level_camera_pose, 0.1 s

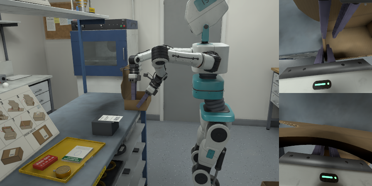R -50 443 1491, -4 99 -16, 19 17 97, 26. L -17 484 1462, -58 81 10, 19 2 98, 12. Base. Camera 1400, -1 26 96, 100 3 0
R488611623496599484519517597026 L496621615442581510519502598012 B500500500

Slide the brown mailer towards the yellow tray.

R488616623497599488520513597026 L495622615442581510520503598012
